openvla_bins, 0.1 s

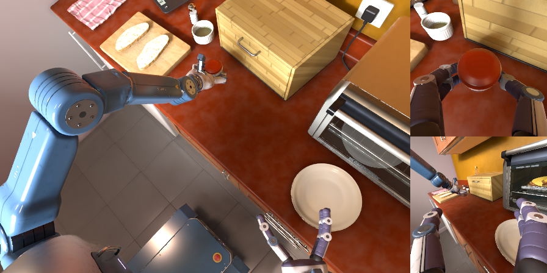R 205 190 588, -7 -91 42, 100 -9 -2, 126, tips 0 -75 146, 12 74 147, -12 74 147. L 30 -230 901, 42 -43 80, 89 35 -28, 56, tips 0 37 145, 12 -36 147, -12 -35 147. Camera 830, -15 -35 -92

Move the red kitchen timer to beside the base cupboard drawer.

128 128 128 128 128 128 255 128 128 128 128 128 128 128 128 128 111 135 127 127 126 123 83 128 128 128 128 128 128 128 128 128
